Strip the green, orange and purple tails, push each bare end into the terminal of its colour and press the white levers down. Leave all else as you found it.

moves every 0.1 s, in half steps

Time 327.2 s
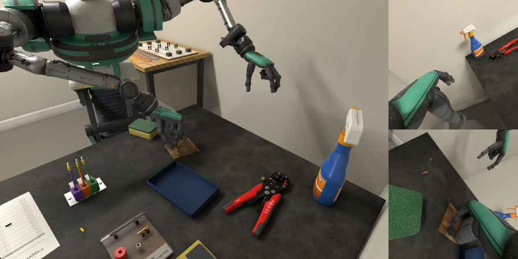C533 R487610400515594469589500545000t515536624i517551624m506545563r490543556l478542551e380534391 L562581444510595472427526564085t515503625i524403625m506404626r490460566l478460559e516506546

R564502520
R564502520500496500500
R564502520
R564502520
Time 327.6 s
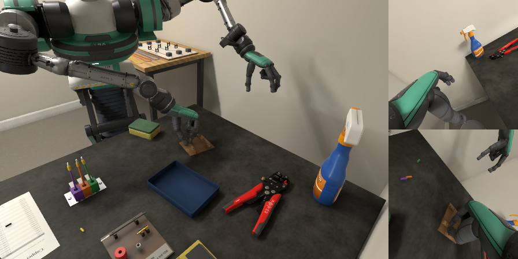C533 R498610403515594470588501547000t515536624i517551624m506545563r490543556l478542551e391537395 L562581444511595472427526564085t515503625i524403625m506404626r490460566l478460559e516506546

R564502520500498498500i502486494
R562502520e550530535
R556500519e542538536
R546502516e535538533
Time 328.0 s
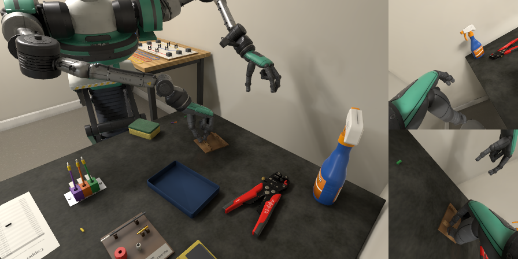C533 R511610407516594470588500547000t515536623i517552625m506545563r490543556l478542551e401542402 L562581444510595472427526564085t515503625i524403625m506404626r490460566l478460559e516506546

R529502509
hold
hold
hold
R510502503500498500500
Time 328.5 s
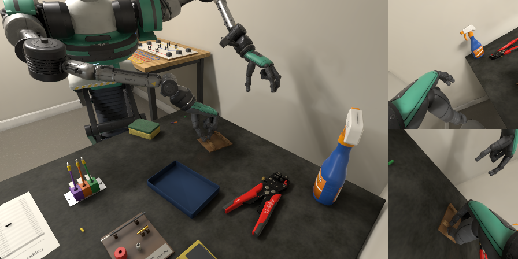C533 R513610408516594470588500547000t515536623i517551625m506545563r490543556l478542551e404545405 L562581444510595472427526564085t515503625i524403625m506404626r490460566l478460559e516506546

R515502505t503514495i502489495e511514513
R512502503t501505499i501496499
R506502501t500499500i500501500
Rt500499500i500502500
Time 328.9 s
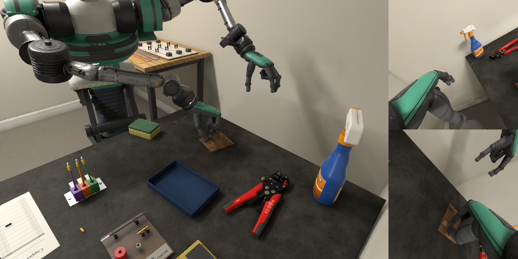C533 R515610408516594470588500548000t516534624i517551625m506545563r490543556l478542551e405546407 L562581444510595472427526564085t515503625i524403625m506404626r490460566l478460559e516506546

Rt500499499i499503500
Rt500499499i499504500
Rt500495500i499509501m500500502r500499501l500499501
Rt500493501i498515501m500501504r500499502
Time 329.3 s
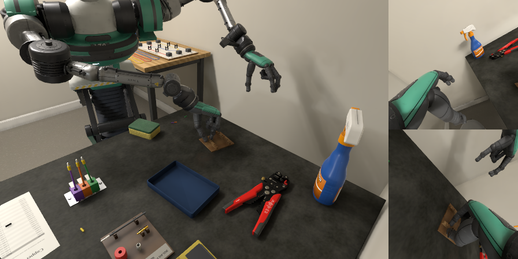C533 R515610409516594470588500548003t515532623i517554624m506545563r490543556l478542551e405547407 L562581444510595472427526564085t515503625i524403625m506404626r490460566l478460559e516506546

Rt500492501i498516501m500500505r500498506l501498505
Rt500493501i498514501m500498507r500499504l501499503
R500498498t500493501i499509501l501499506
R500482498t500501500i500502500m500499505r500499505l501499505e496500496
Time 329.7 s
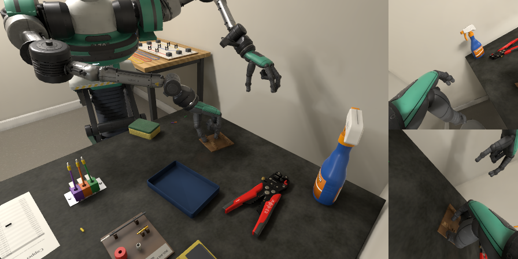C533 R515610409516594470588500548016t515526624i515570625m506543571r490541561l479540555e405547407 L562581444510595472427526564085t515503625i524403625m506404626r490460566l478460559e515506546

R496462498t501506500i501496500m500500502r500500502l500500502e491500491
R484452504500496500500t500499501i500502501m500500502r500500502l500500502
R469454507500490500500t500480502i500518502r500500502
R453462511500484500500t500468500i500529500
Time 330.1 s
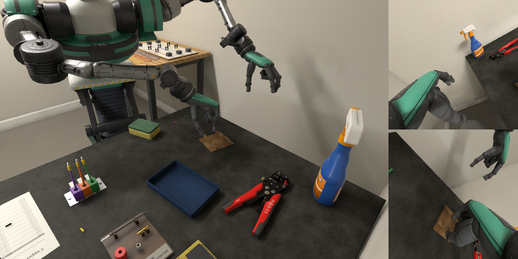C533 R512602409517594470586500551023t515522626i515576627m507543574r490540564l479539559e401545403 L562581444510595472427526564085t515503625i524403625m506404626r490460566l478460559e515506546

R441470514502482500500t500473499i500523499
R435476514502480502500
R435482514502480502500t500494499
R437490514500480502500
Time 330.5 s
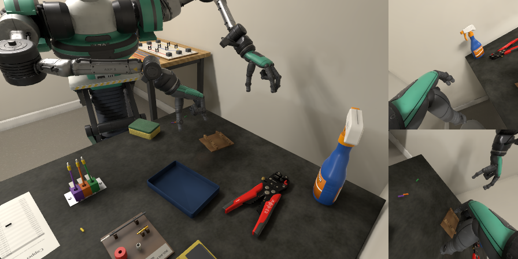C533 R501597412520594473580500560061t515495625i515599626m506543574r490540566l479539560e390544396 L562581444510595472427526564085t515503625i524403625m506404626r490460566l478460559e515506546

R439496514500480502500
R439500514502480502500e450500481
R439502514502482502500
R439502514502482502500
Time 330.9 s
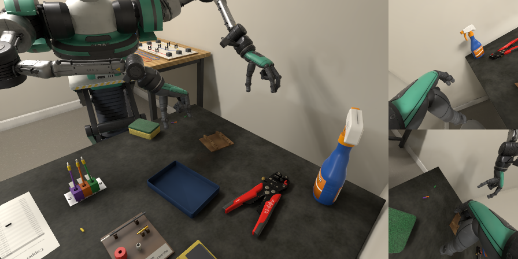C533 R489596415524594476571500571062t515494624i515599626m506543574r490540566l479539560e379544392 L562581444510595472427526564085t515503625i524403625m506404626r490460566l478460559e515506546

R439502516502480502500
R439502514502480502500
R439502514500480502500
R439502514500482502500
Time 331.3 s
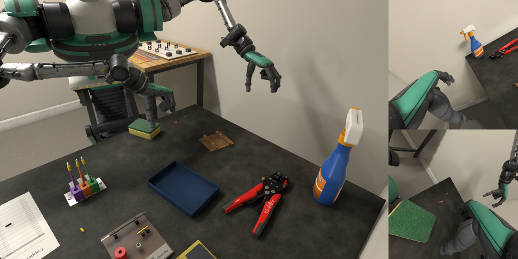C533 R475596418526595481559500581062t515494624i515599626m506543574r490540566l479539560e369546390 L562581444510595472427526564085t515503625i524403625m506404626r490460566l478460559e515506546

R439502514502482502500
R439502514502482502500
R441502514502480502500e456498498
R447502513500482502500
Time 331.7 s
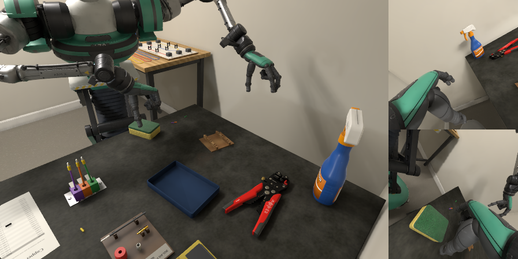C533 R464597421528595484549500587062t515494624i515599626m506543574r490540566l479539560e359547389 L562581444510595472427526564085t515503625i524403625m506404626r490460566l478460559e515506546

R457502510500486502500
R475502506
hold
hold
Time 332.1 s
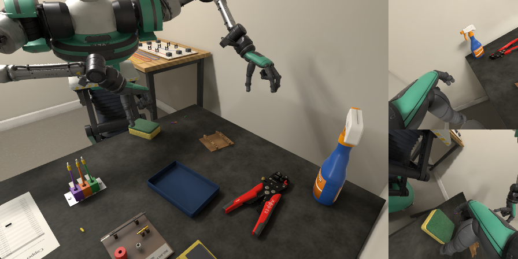C533 R457597422528595487542500591062t515494624i515599626m506543574r490540566l479539560e354547389 L562581444510595472427526564085t515503625i524403625m506404626r490460566l478460559e515506546

hold
R500514500t500505500i500496500
R500528500
R500538500t500505500i500497500
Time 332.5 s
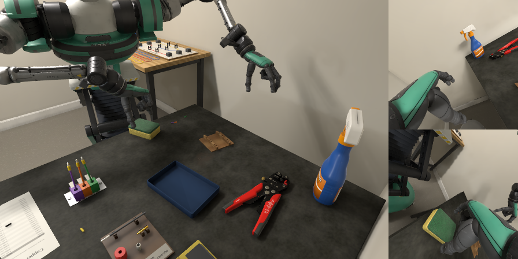C533 R457600422528595487542500591056t515498624i515595626m506543574r490540566l479539560e355548389 L562581444510595472427526564085t515503625i524403625m506404626r490460566l478460559e515506546

R500538500t500501500i500499500
R500536500t500505501i500496501m500500499r500500499l500500499
R498532500t500501500i500499500m500500501r500500501l501500500
R500520500t500501500m499500500r500500501
